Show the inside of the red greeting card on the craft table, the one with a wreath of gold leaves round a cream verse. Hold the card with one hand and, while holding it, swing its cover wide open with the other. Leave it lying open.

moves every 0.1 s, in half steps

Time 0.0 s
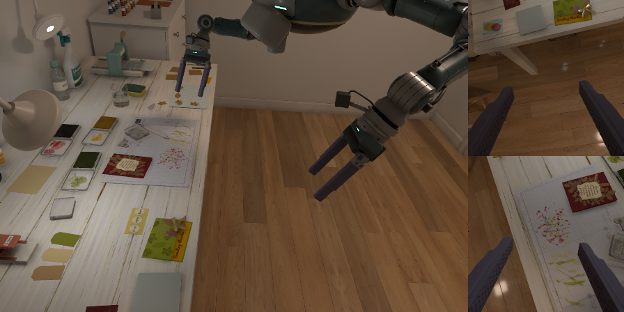C537 R469637516482582447410507542080e535586555 L548613379448585495508511599080e620543414

hold
Re502504490
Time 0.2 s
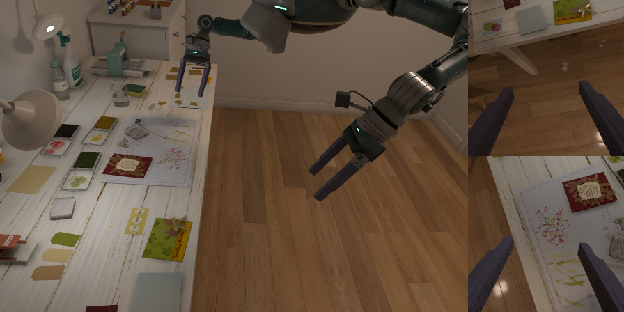C537 R469637516482582446410507542080e535586555 L548613379448585495508511599080e620543414

Re503510475
Re502514465 L500500500500500500460
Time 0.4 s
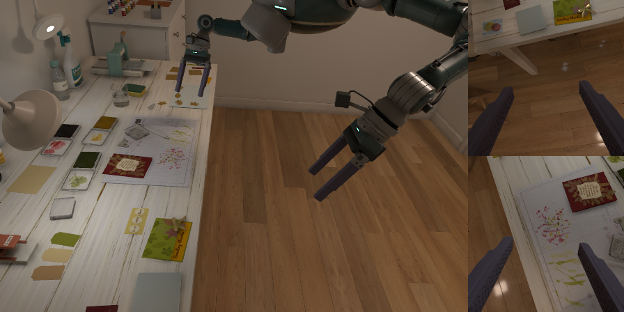C537 R469637516482582446410507542080e536587553 L548613379448585495508511599080e620543414

L498500499500502500460
R498498499501496503500 L497500501498504499460
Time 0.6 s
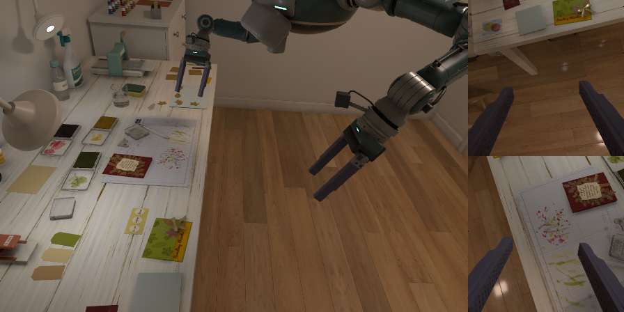C537 R469637516482582446410507542080e536588550 L547613379448585495509511599080e620543414

R498498499502492505500 L494498504496508501500
R497496497504488508500 L490498509491514501460
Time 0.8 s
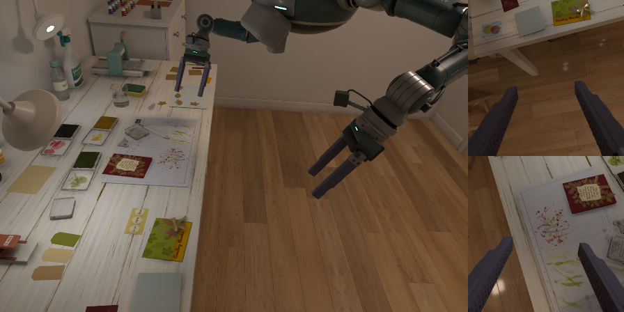C537 R469637516482582447408505539080e536588550 L547613379448585495512513598065e620543414

R497494497503486510500 L485496512487520502460
R495490496504482512500 L480496514485526501460
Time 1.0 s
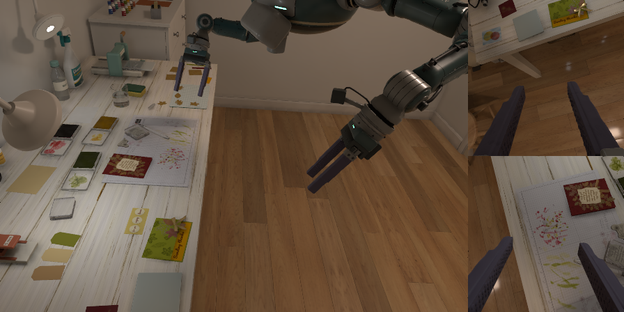C537 R469636516481582447406501535080e535588551 L545612380447585495519518597047e620543414

R493488495505476515500 L474496518482532502460
R489488494508470518500 L469494521478538501460
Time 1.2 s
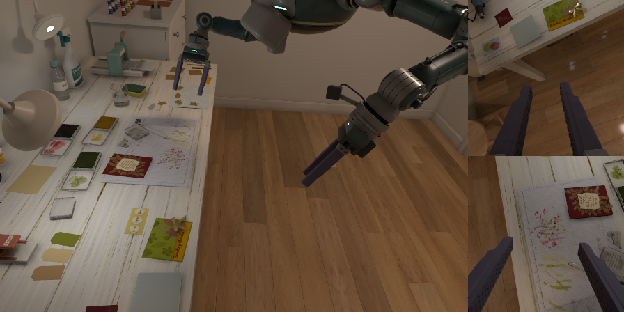C537 R468635515482583447404496527080e534588552 L543612382446584496530524592029e619544414

R490486492510466520500 L464494523474544501467
R488484491509462522500 L461492526471550502500
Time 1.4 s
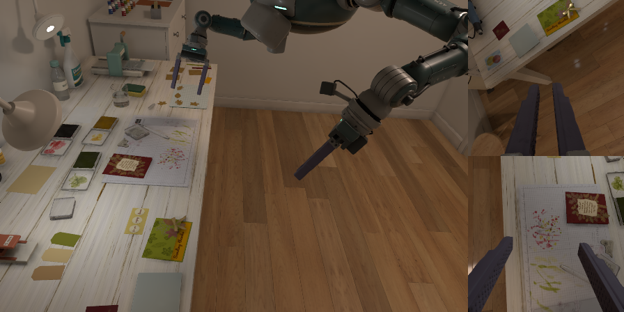C537 R467634515482583448402488515080e533588554 L539611384445584496543532584011e619546414

R488480491509456527500 L457492529466556505500
R487478489511452529500 L452490532462560505500
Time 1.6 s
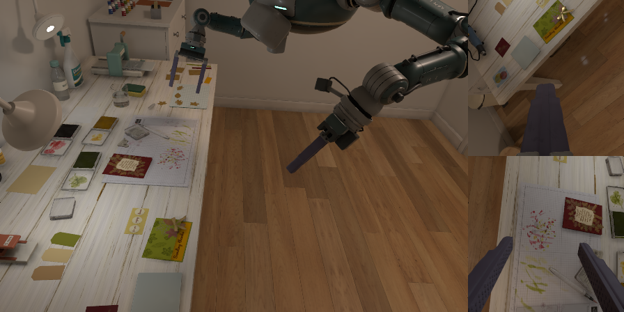C537 R466632514482583448402479499080e531588556 L535611387443582497558542570000e618548413

R485478488513448530500 L449490535457564506500
R485478488513448530500 L447490536457564506500
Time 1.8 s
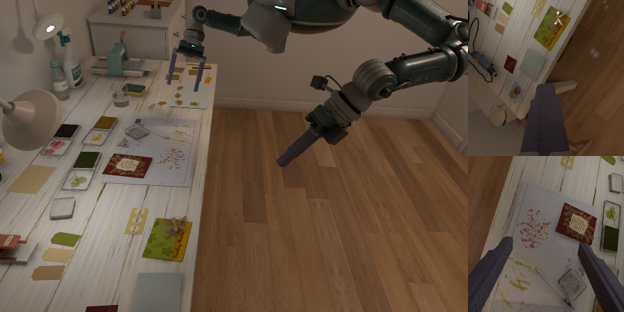C537 R464630513483584448407469481080e528587559 L530610391441581498570552549000e616551413

R485478488510446531500 L448490538457564506500
R485478488510446531500 L446490538456566505500
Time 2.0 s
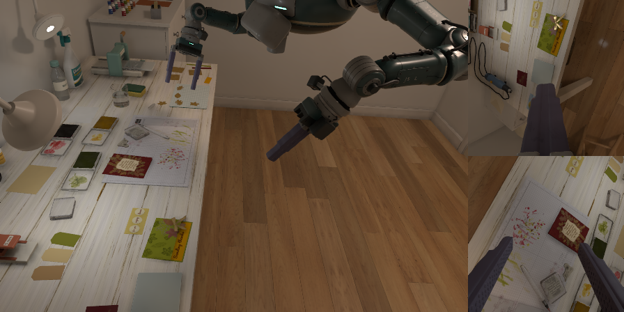C537 R463627511484584448416461463080e524586562 L525609394439580499577559525000e614554413

R483478488512446532500 L447488536453566506500
R483476488512446532500 L446488538452566508500
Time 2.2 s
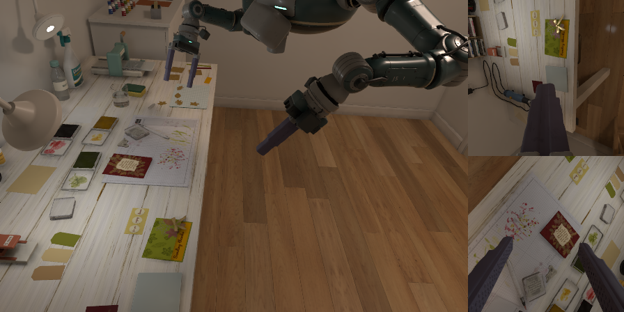C537 R461625510484584449429454447080e520585565 L519607398438578501578562498000e611557412

R486476486510446531500 L448490537452564508500
R485476488510444531500 L446492538452564508500
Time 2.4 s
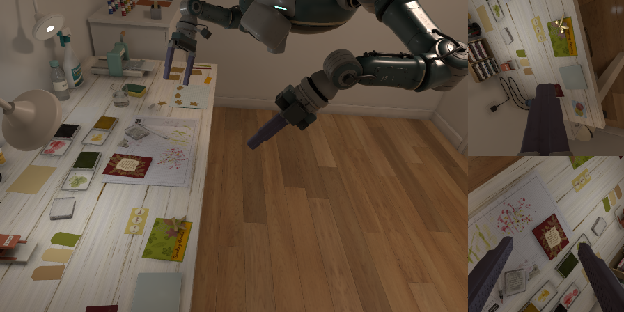C537 R460623509484585449445450434080e516584567 L514607402436577502573562471000e608559412

R485478488510444531500 L447490536450562508500
R483478488510444531500 L446490538450562509500
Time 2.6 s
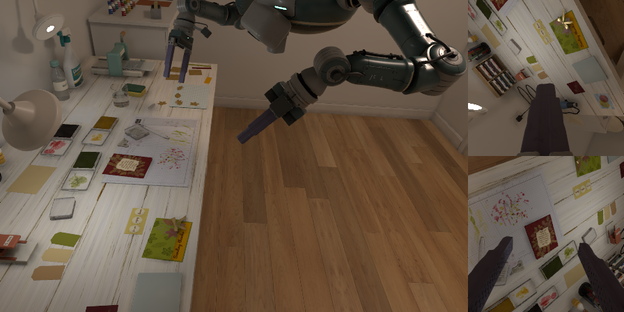C537 R458621508485585449464447423080e512583569 L509606405434575503563556446000e604562411

R483478488510446531500 L446490538450562509500
R483478488511446529500 L447490536450560509500
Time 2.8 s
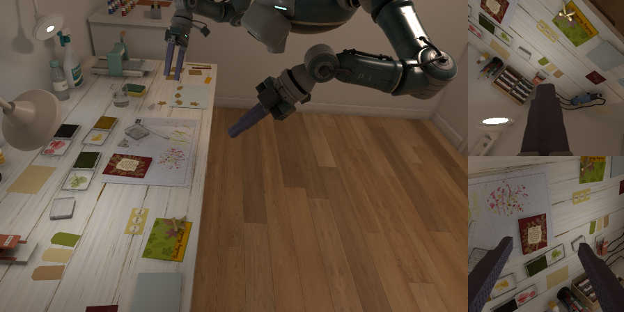C537 R457619507486585449480447418080e508581571 L505605408433574504551550430000e600564411

R483478488511446529500 L447490536447560511500
R483478488511446529500 L447490536447560511500
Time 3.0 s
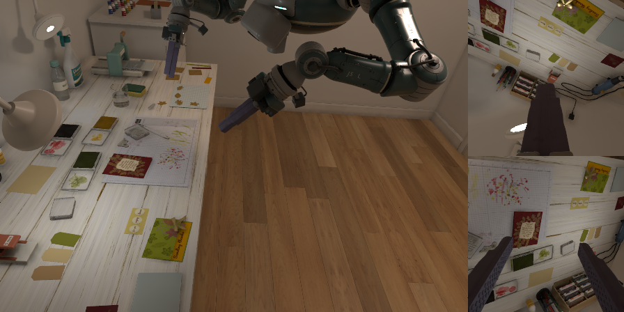C537 R455616505487586450506450413080e503579572 L498604413431572505529534411000e596565410

R485478488508446531500 L448490538447560511500
R486478486508444531500 L446490538447558511500
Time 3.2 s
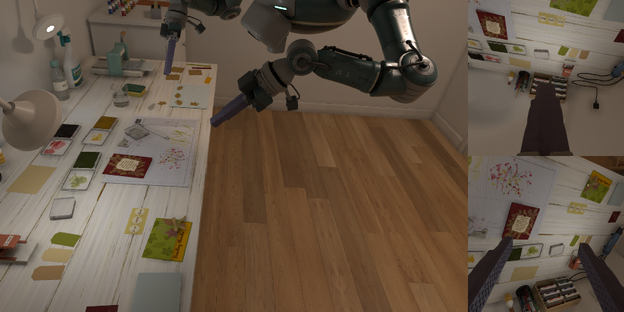C537 R453614504487586450527455415080e499577573 L493603416429571506509518402000e592566410

R484478486508444531500 L446492538447558513500
R482478485508444531500 L447492536446558514500
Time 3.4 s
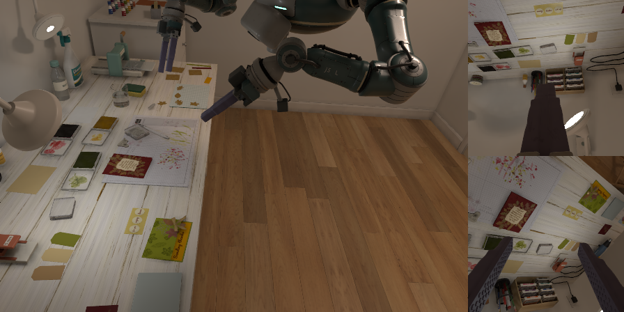C537 R452612503487586450547461421080e495574574 L488602420428569508490500401000e587567410

R483478488508444531500 L448492537444556514500
R483478488508444531500 L448492538442556513500
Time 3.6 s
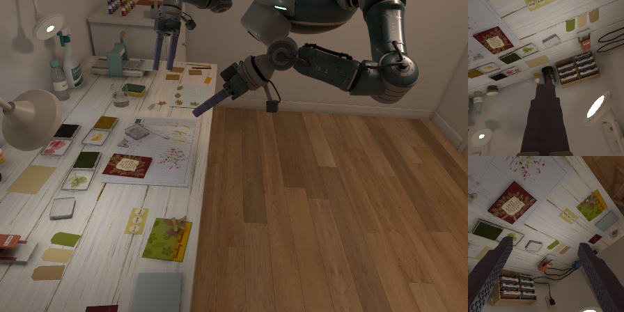C537 R450610502488586450565469431080e491572574 L483601423426567508472480406000e583567410

R483478488508444531500e465480496 L446490538442554513500
R483480488508444531500 L447490536441554515500
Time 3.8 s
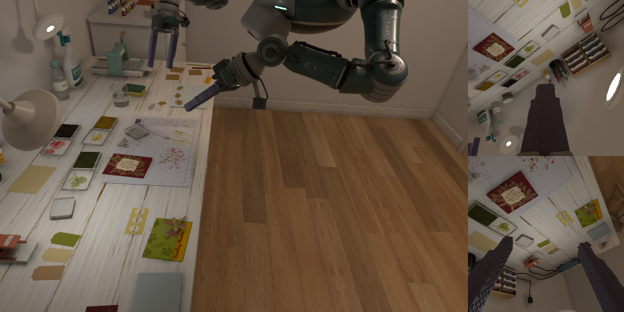C537 R449608500489586451579478443080e487569574 L477600427425565509457462418000e578567410

R484480486506444530500 L447492536441554515500
R481480487506444530500 L446494538441554515500
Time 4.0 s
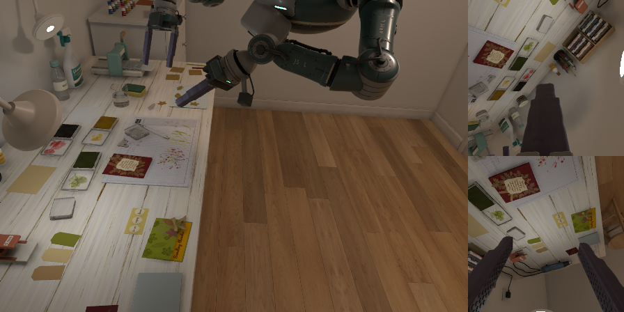C537 R447606499489586450591488459080e484567574 L472600431423563510446444437000e573566410

R481478487506444530500 L447492536441552515500
R484480486506444530500 L448492537441552517500
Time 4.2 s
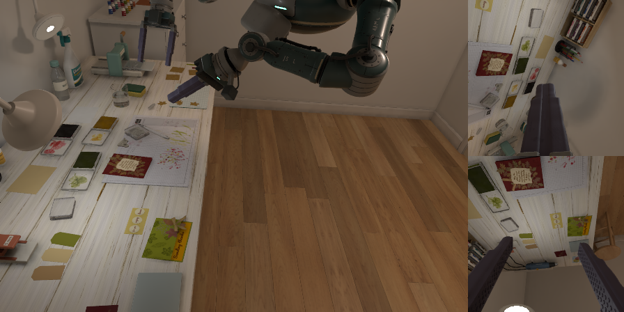C537 R445604498490586451597498477080e481565574 L467599434422562512440431460000e568565410

R482480485506444530500 L448492537441550517500
R482480485506442530500 L446494538440550519500
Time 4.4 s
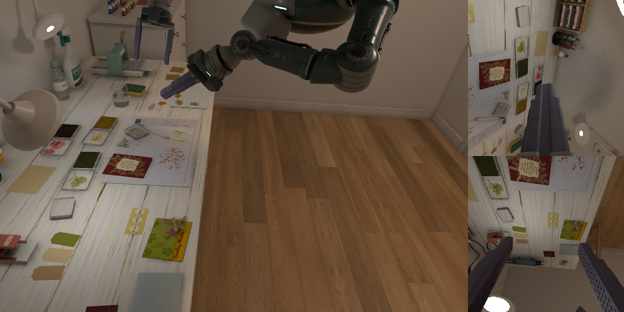C537 R443602496491587451600508496080e477562573 L462598438421560513439422485000e563563411

R481480487506444530500 L446494538438548518500
R482482485506444530500 L448494537438548518500
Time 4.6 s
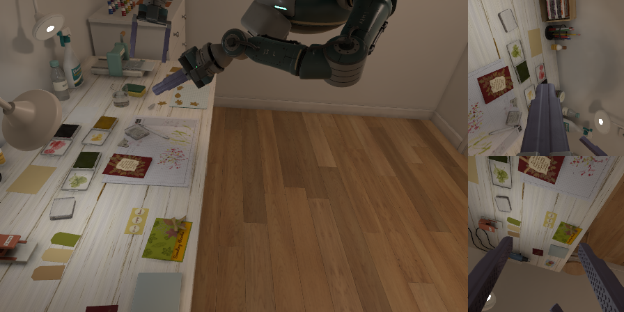C537 R442600495492587451597518515080e474558572 L456598442419557514444418512000e558561413

R482482485504444529500 L448494537438548518500
R480482484504442529500 L447496536438548518500
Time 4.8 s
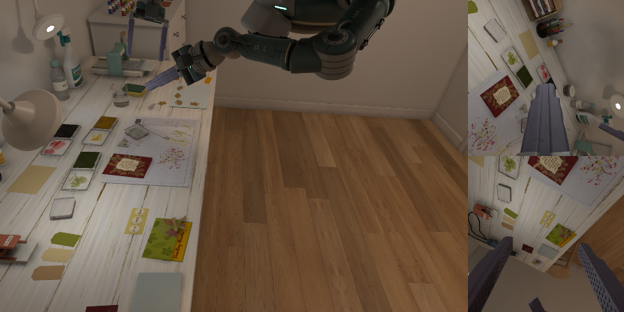C537 R440598493493587451590527534080e472555571 L451597445418555515453420537000e553559414

R480482484504444529500 L446496538437546520500
R480484484504444531500 L447496536436544519500
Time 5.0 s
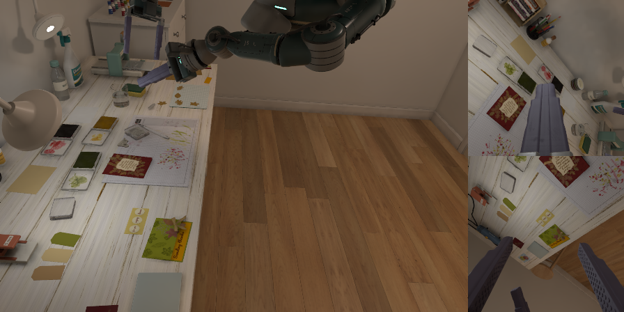C537 R438597492493587451579535551080e469551570 L446597449417553516466428560000e547556417

R480486484504444531500 L448498537437542520500
R480486484504444529500 L448498537437542520500
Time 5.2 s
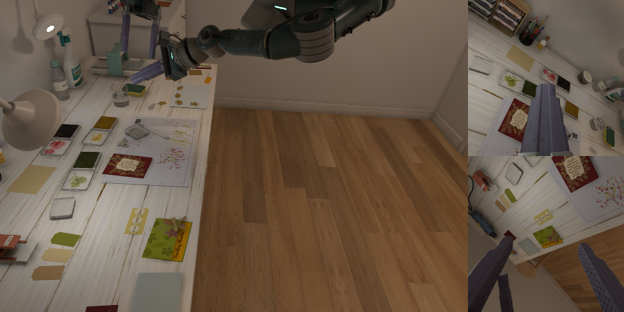C537 R436595490494587451564541565080e467548569 L441597452416551517480441578000e542553420

R478488484503448527500 L454500534442538519500
R481490482501452526500 L455500530444536518500
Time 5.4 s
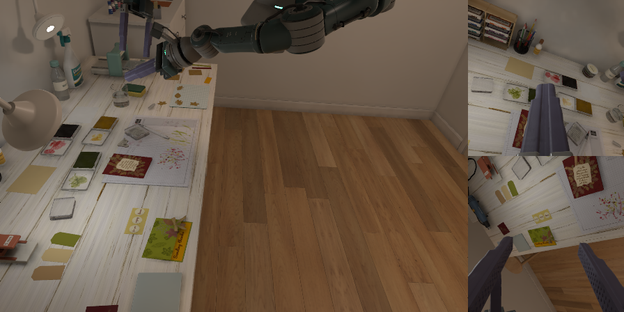C537 R434594489495587451548545575080e465548566 L436597456415549518494457590000e538551424

R484496486500458523500 L460502528451530516500
R485498488501462520500 L466500524457526514500
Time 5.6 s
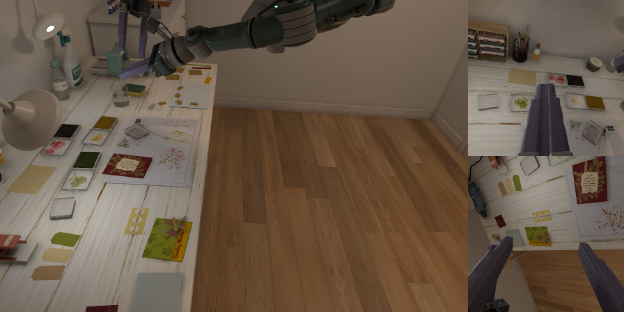C537 R432594487495587450534548581080e464551564 L432597458414548519506472596000e534549429

R487500489502468518500 L471502521464522512500
R489500490501472515500 L474502518466520511500
